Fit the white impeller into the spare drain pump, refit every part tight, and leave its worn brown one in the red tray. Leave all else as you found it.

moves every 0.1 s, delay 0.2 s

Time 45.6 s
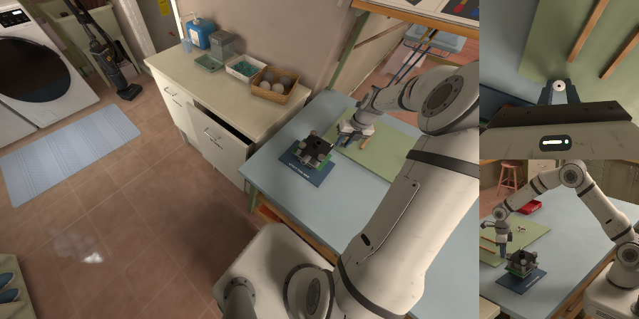C558 R614650364500600500598500481024e582537295

R500501500
R500500500500500500510
R500500500500500500508
hold
hold
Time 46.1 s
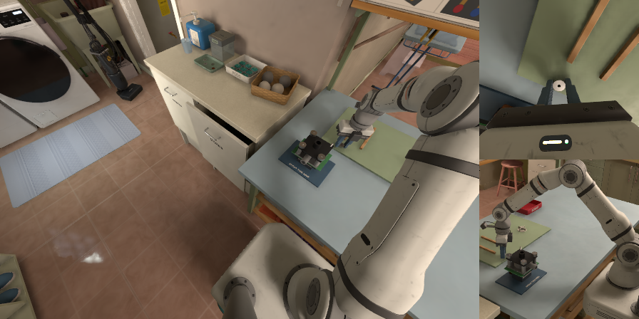C558 R614650364500600500598500481024e582537296

R499498500
R499488499
R498475499500502500500
R493462497500511500500
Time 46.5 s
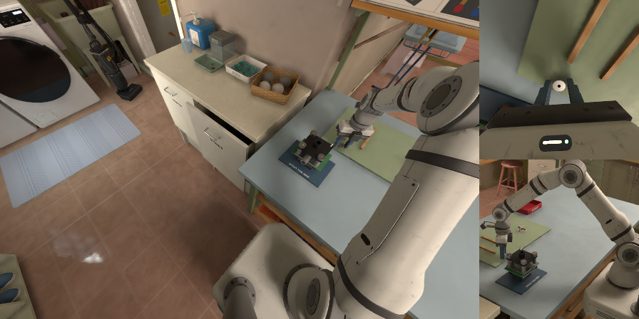C558 R614650364500600500598500481032e582537296

R486456495500522500500
R477455492500534500500
R470458490500542500500
R466462488500545500500
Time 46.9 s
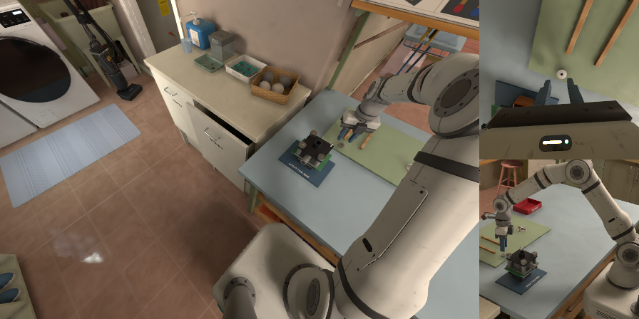C558 R611636363500600500594500465032e578531289

R462465487500545500500
R459470485500546501500
R457474485500546501500
R455479484499546501500
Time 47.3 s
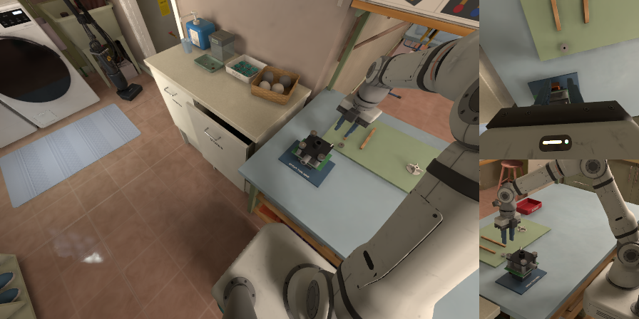C558 R597620358501600501556500417032e569522278

R453485484499546500500
R452494483500546500500
R454503483500546500500
R463513486500546501500
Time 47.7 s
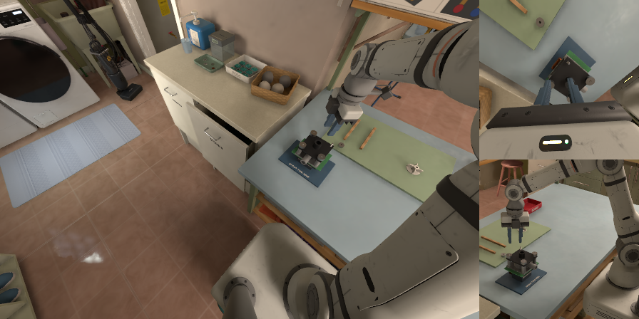C558 R578611351501600500492500400032e560516268

R474521491500545501500
R486520495500538500500
R493515498500530500500
R498508499500517500500
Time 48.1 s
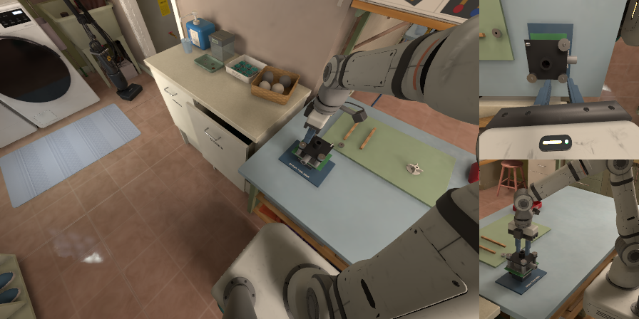C558 R563614346500600500439500421032e556515264

hold
R500500500
hold
hold
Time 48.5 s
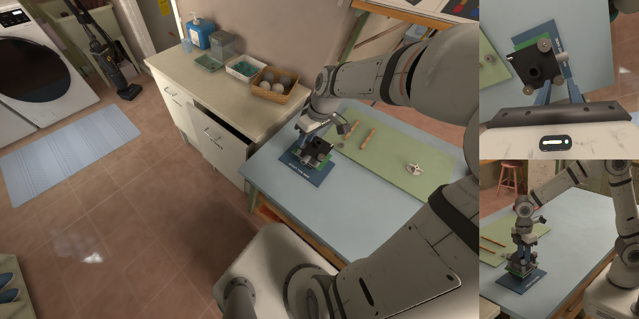C558 R560620345501600500415500448032e555515265

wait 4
R500506500
R501512500
R501514500
R500510500500501500485
R500505500
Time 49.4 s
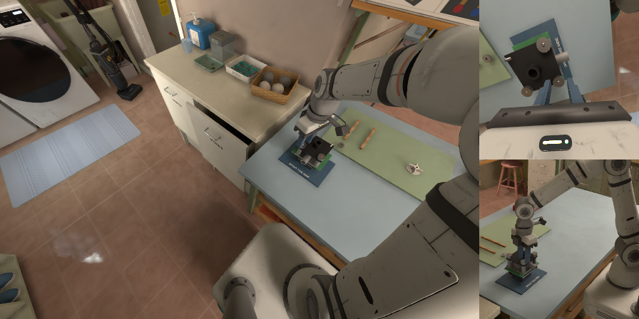C558 R560622345501600500415500447032e555515266

R500502500
R500501500
hold
hold
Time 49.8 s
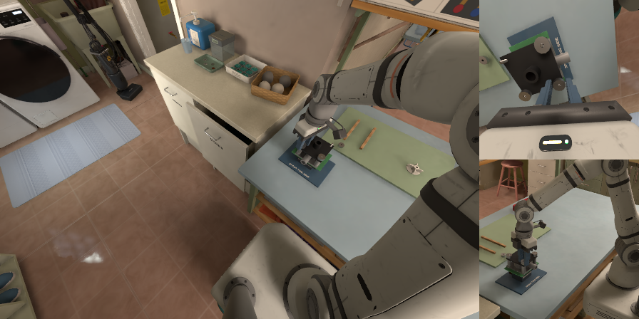C558 R560625345500600500414500448024e555516268

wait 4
R500503500500498500500
R500504500500494500500
R500505500500476501500
R500505500500457501500
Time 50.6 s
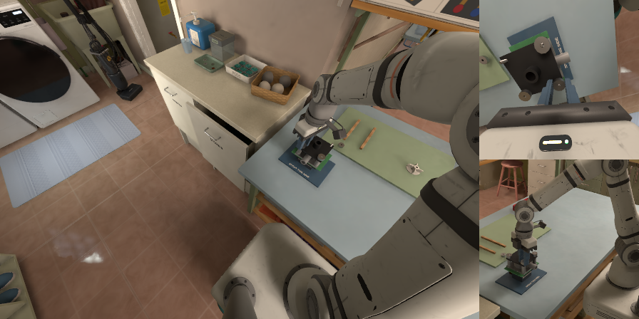C558 R560625345501600500415500448023e555516268

R500505500500447500500
R500504500500447500500
R500502500500458500500
R500500500500468500500
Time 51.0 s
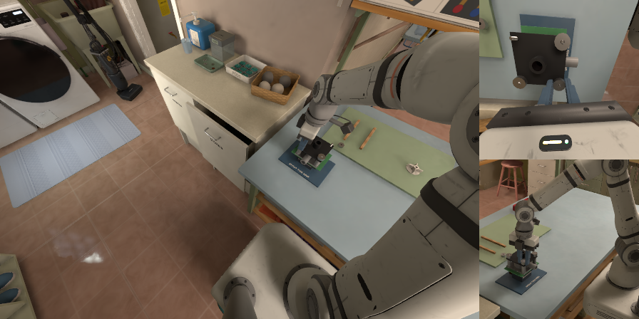C558 R560625345500600500452500412023e555516268

R500500500500461500500
R500500500500448500500
R500500500500441500500
R500500500500439500500
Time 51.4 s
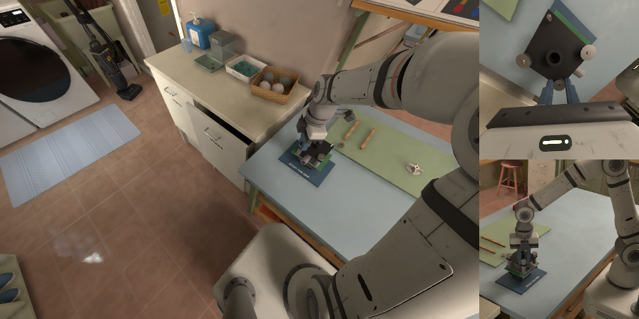C558 R560625345500600500508500400023e555516267

R500500500500439500500
R500500500500439500500
R500499500500439500500
R500499500500439500500
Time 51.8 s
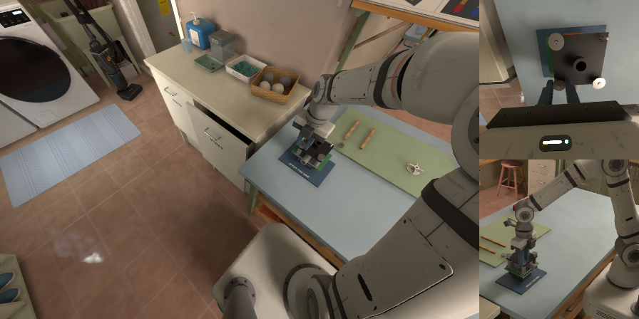C558 R560625345500600500581500442023e555516267

R500499500500439500500
R500499500500439500500
R500499500500438500500
R500499500500438500500
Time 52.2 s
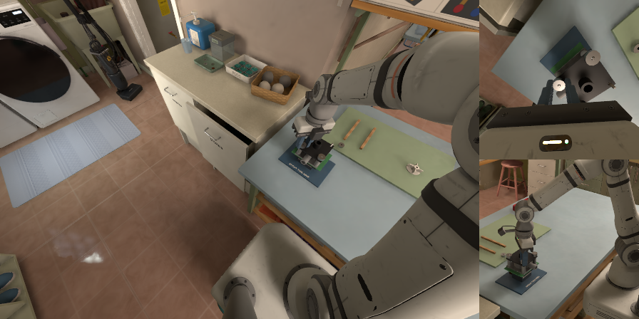C558 R560625345500600500599500515023e555516267

R500498500500439500500
R500498500500439500500
R500498500500439500500
R500498500500439500500
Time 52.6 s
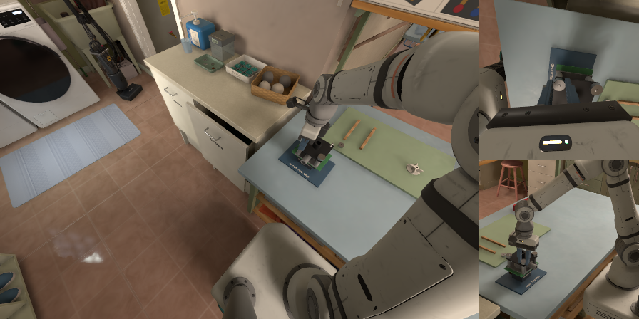C558 R560625345500600500550500587023e555516267

R500498500500439500500
R500497500500439500500
R500497500500439500500
R500497500500443500500
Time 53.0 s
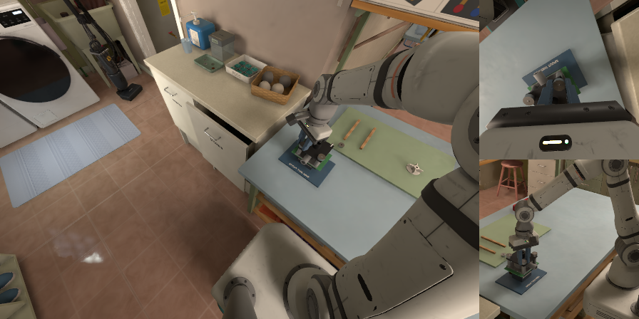C558 R560625345500600500454500589023e555516267

R500497500500463500500
hold
R500497500500497500500
hold
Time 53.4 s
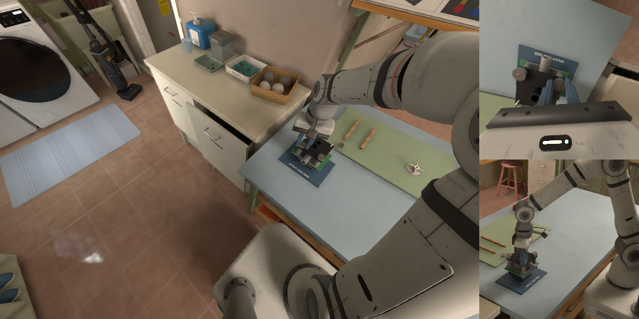C558 R560625345500600500406500534023e555516267

hold
R500498500500500500510
R500499500500504500508
R500500500500524500500
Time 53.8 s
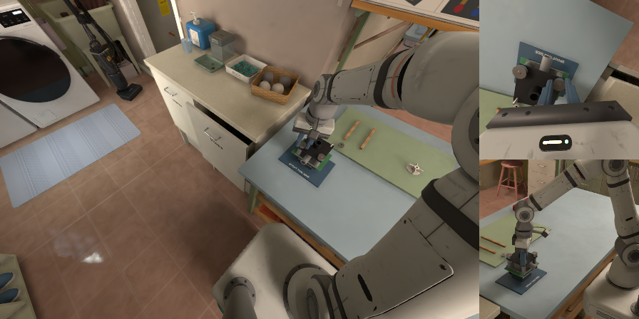C558 R560625345500600500405500531023e555516267

R500501499499547500500
R500501499499558500500
R500500500500561500500
R500500499500561500500
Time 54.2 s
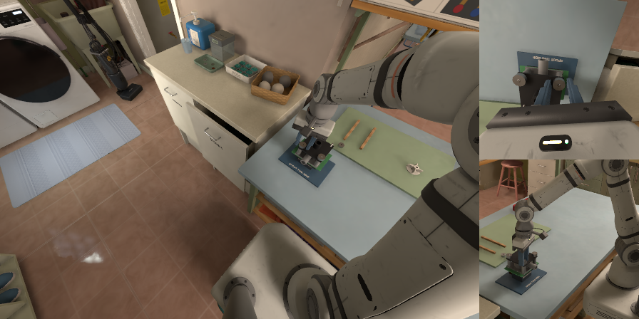C558 R560625345500600500421500561031e555516267

R500500499500561500500
R500500500500561499500
R500500500500561499500
R500500500500561500500
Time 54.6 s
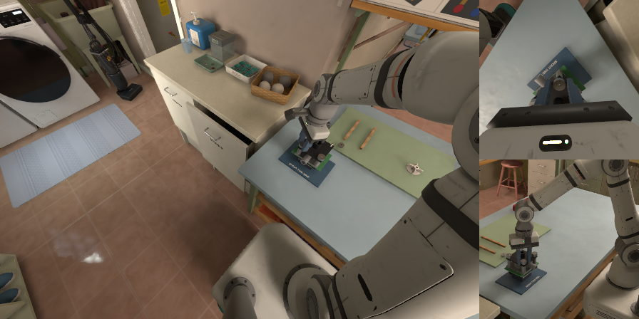C558 R560625345500600500486500599031e556516267

R500500500500561500500
R500500500500561500500
R500500500500561500500
R500500500500561500500
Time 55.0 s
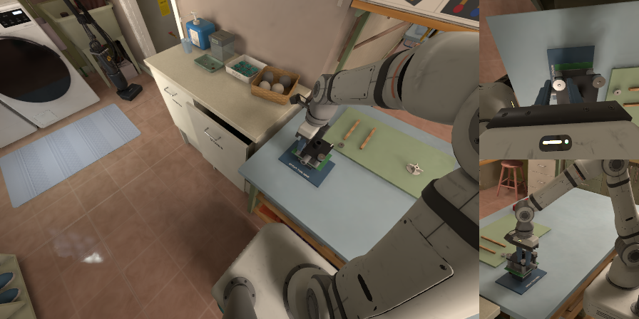C558 R560625345500600500576500565031e555516267

R500499500500561500500
R500500500500561500500
R500500500500561500500
R500500500500561500500
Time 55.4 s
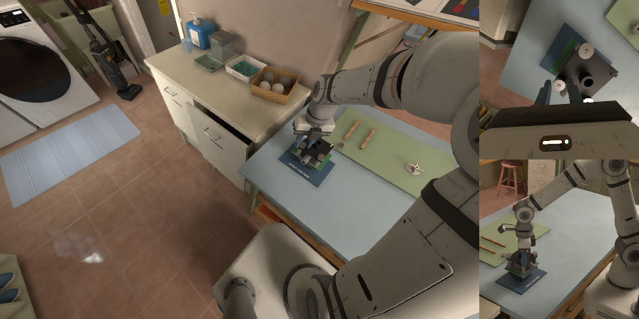C558 R560625345500600500598500483031e555516267

R500500500500561500500
R500500500500561500500
R500500500500561500500
R500499500500561500500
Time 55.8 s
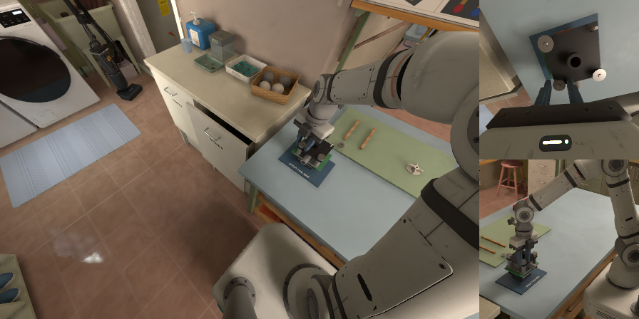C558 R560625345500600500549500413031e555516268

R500499499500561500500
R500500500500561500500
R500500500500561499500
R500500500500561499500
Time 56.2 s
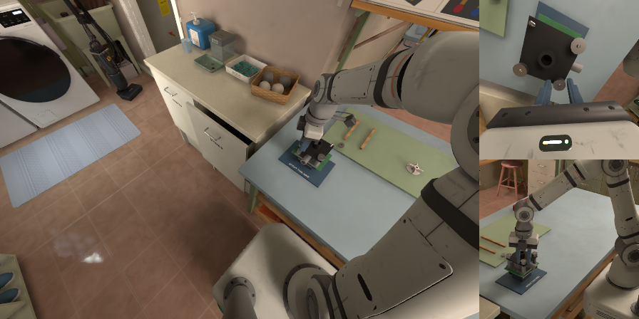C558 R560625345500600500463500407031e555516267

R500500500500557500489
R500500500500536500500
hold
hold
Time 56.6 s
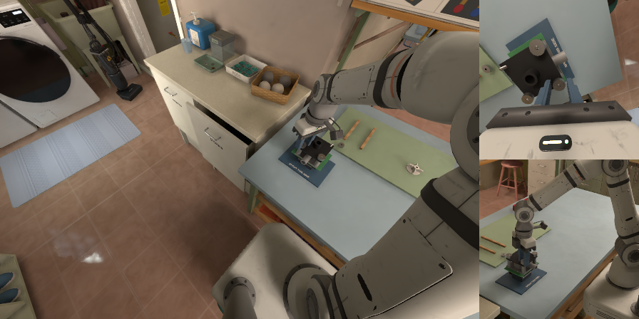C558 R560625345500600500405500468031e555516268

R500500499500496500500
R500499499500475500500
R500499499500453500500
R500499499500442500500
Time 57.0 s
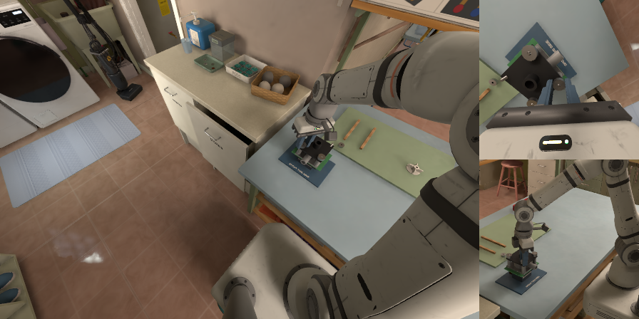C558 R560625345500600500403500477023e555516268

R500499500500439500500
R500499500500439501500
R500499500500439501500
R500499500500439500500
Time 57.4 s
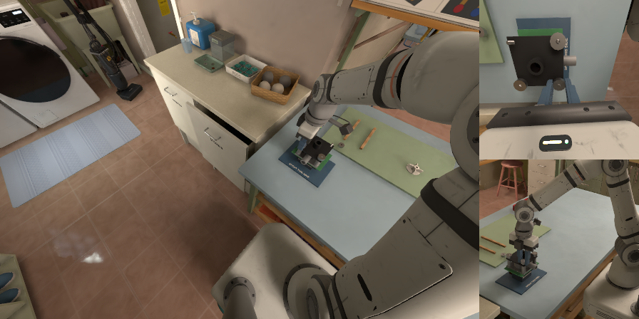C558 R560625345501600500445500416023e555516267

R501499500500439500500
R501499500500439500500
R500499500500439500500
R500499500500439500500
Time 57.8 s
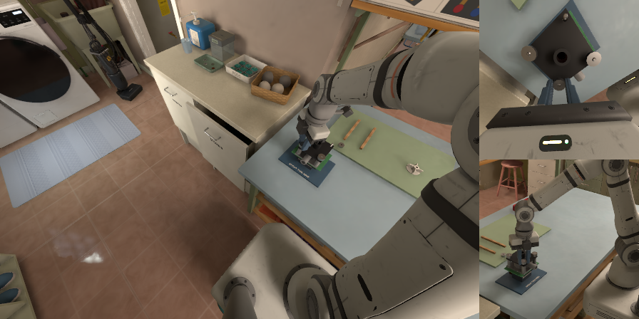C558 R560625345500600500530500405023e555516267

R500499500500439500500
R500499500500440500500
R500499500500440500500
R500499500500439500500
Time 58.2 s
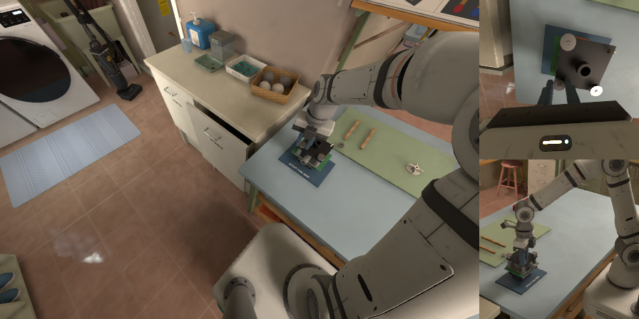C558 R560625345500600500593500463023e555516267

R500499500500439500500
R500499500500439500500
R500498500499439500500
R500498500499439500500
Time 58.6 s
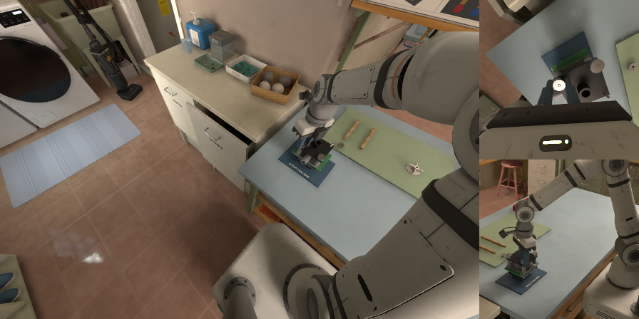C558 R560625345500600500588500548023e555516267

R500498500500439500500
R500498500500439501500
R500498500500439501500
R500497500500439501500
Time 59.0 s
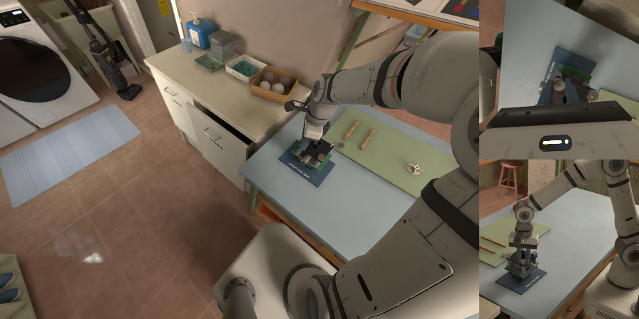C558 R560625345501600500518500598023e555516267

R500497500500439500500
R500497500500439500500
R500497500500444500500
R500497499500464500500
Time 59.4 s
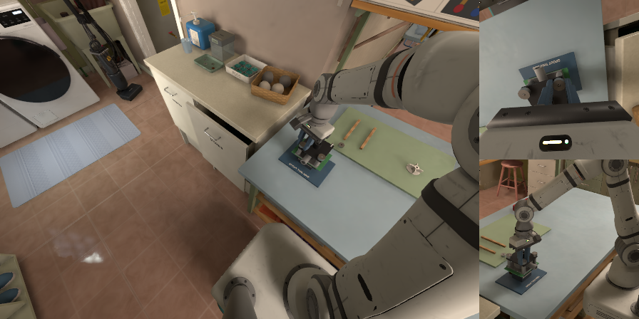C558 R560625345500600500435500576023e555516267

R500497499500486500500
hold
hold
R500498499500499500510
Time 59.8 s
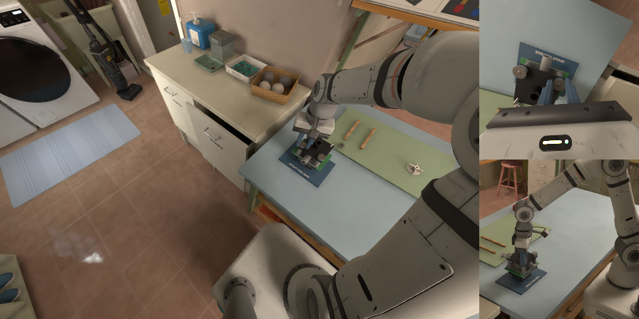C558 R560625345500600500405500532023e555516267

R500499499500503500508
R500500499500524500500
R500501500500547500500
R500501500500559500500
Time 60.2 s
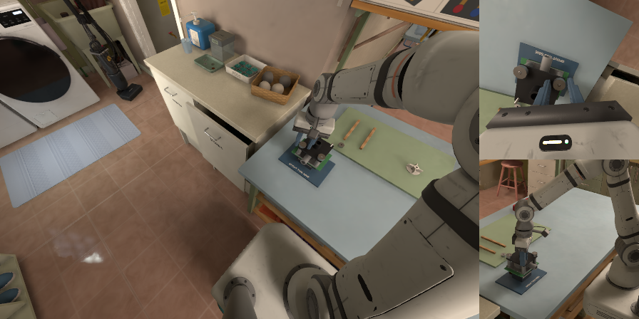C558 R560624345500600500405500533033e555516267

R500500500500561500500
R500500500500561500500
R500500500500561500500
R500500500500561500500
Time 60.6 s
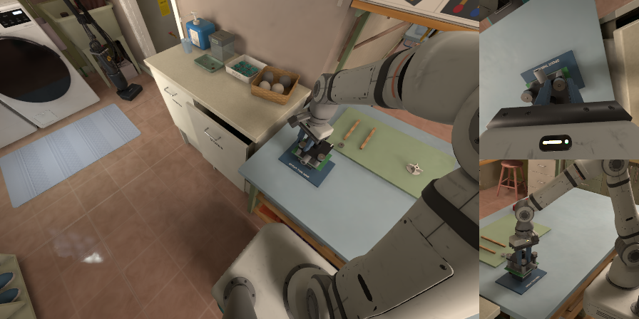C558 R560625345500600500465500594031e555516267

R500500500500561500500
R500500500500561500500
R500500500499561500500
R500499500499561500500
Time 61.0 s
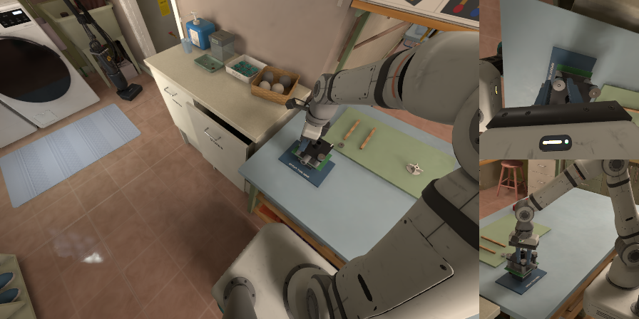C558 R560625345500600500540500592031e555516267

R500500500500561500500
R500500499500561499500
R500500499500561500500
R500499500500561500500
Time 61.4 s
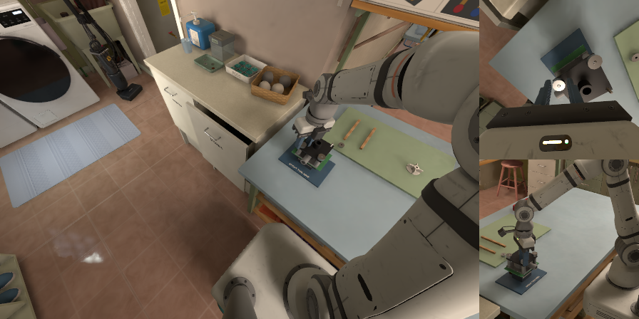C558 R560625345500600500596500527031e555516267

R500500500500561500500
R500500500500561500500
R500500500500561500500
R500499500500561500500
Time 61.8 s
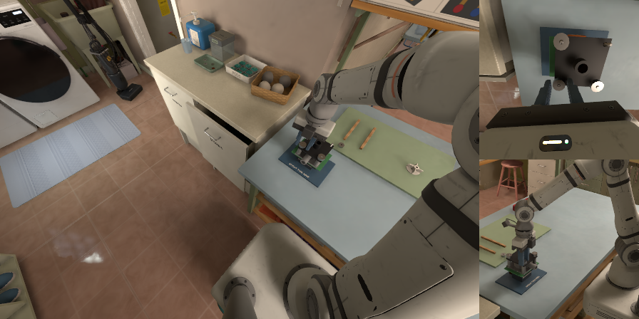C558 R560625345500600500575500433031e555516267

R500499500500561500500
R500500500500561500500
R500500500500561500500
R500500500500561500500
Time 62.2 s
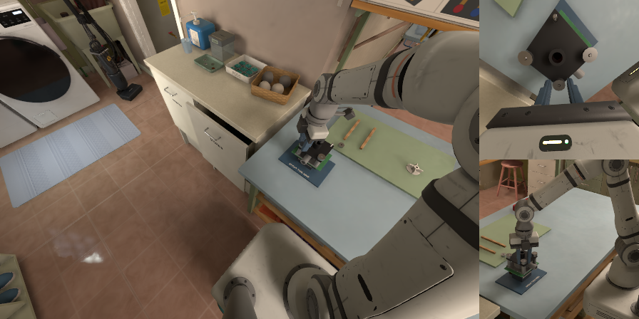C558 R560625345500600500495500400031e556516267

R500500500500561499500
R500500500500561499500
R500500500500557500489
R500500500500536500500
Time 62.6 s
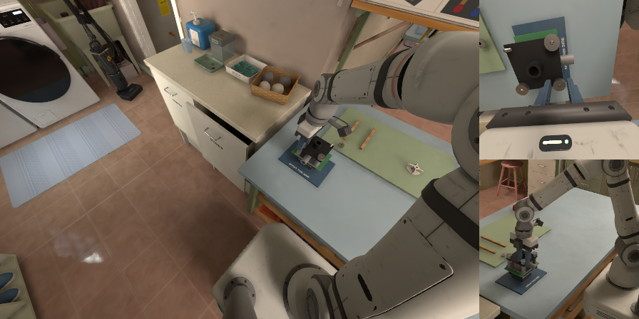C558 R560625345500600500427500432031e555516267

hold
hold
R500499500500496500500
R500499500500475500500
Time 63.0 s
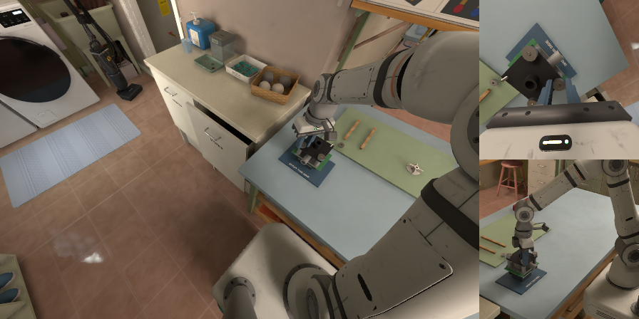C558 R560625345500600500402500479024e555516268

R500499500500453500500
R500499500500442500500
R500499500500439500500
R500499500500439501500
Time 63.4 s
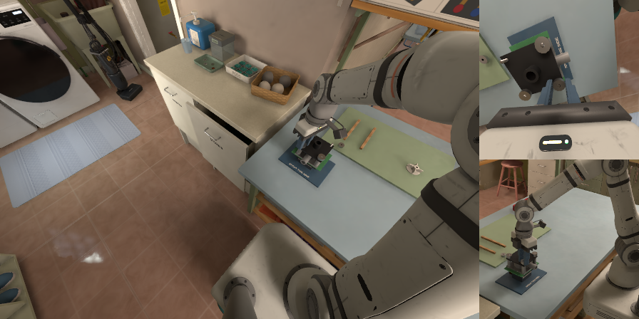C558 R560625345500600500421500439024e555516267

R500499500500439501500
R500499500500439500500
R500499500500439500500
R500499500500439500500
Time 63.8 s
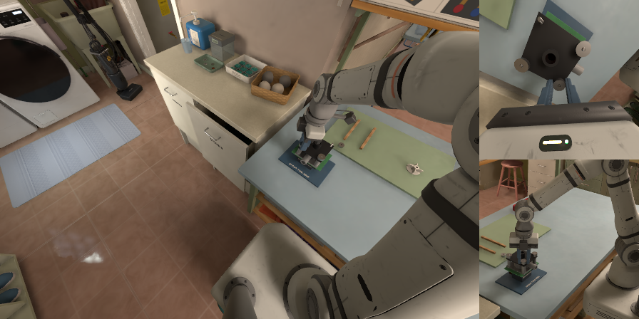C558 R560625345500600500486500401024e555516267

R500499500500439500500
R500499500500439500500
R500499500500440500500
R500499500500440500500
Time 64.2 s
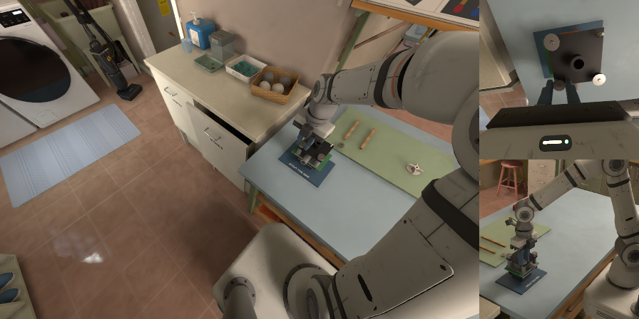C558 R560625345500600500576500435024e555516267

R500499500500439500500
R500499500500439500500
R500499500499439500500
R500498500499439500500
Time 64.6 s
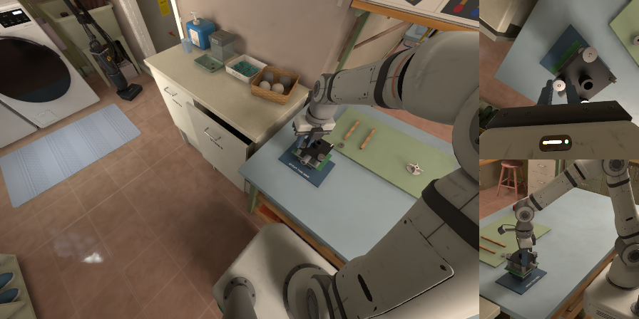C558 R560625345500600500599500517024e555516267

R500498500500439500500
R500498500500439501500
R500498500500439501500
R500498500500439501500
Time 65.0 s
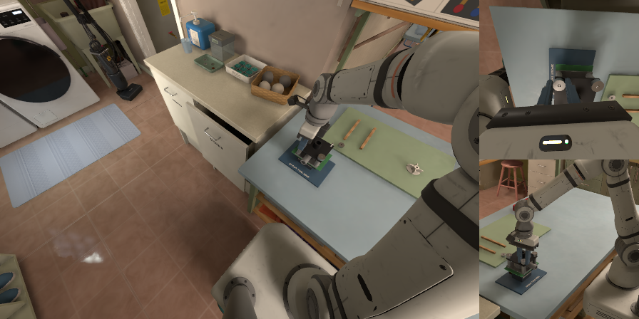C558 R560625345500600500549500587024e555516267

R500498500500439500500
R500497500500439500500
R500497500500439500500
R500497500500439500500
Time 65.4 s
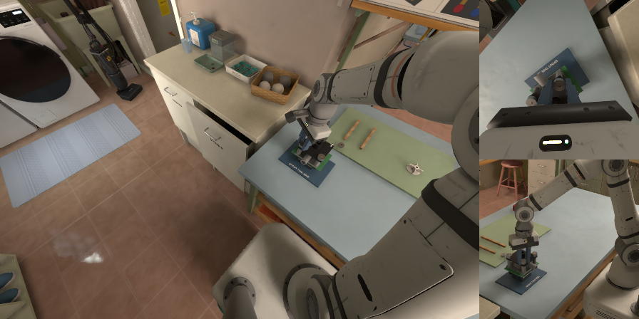C558 R560625345500600500464500593024e555516267

R500497500500443500500
R500497500500464500500
R500497500500486500500
hold
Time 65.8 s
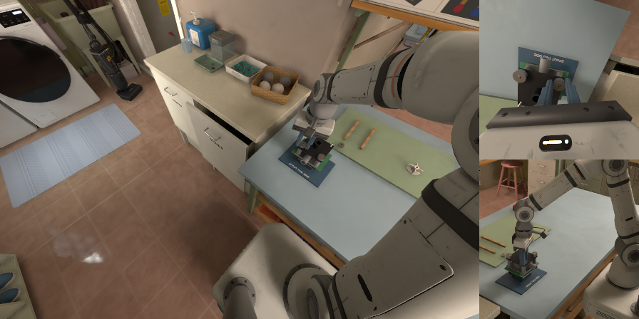C558 R560625345500600500407500536024e555516267

hold
R500498500500500500510
R500499500500504500507
R500499500500524500500
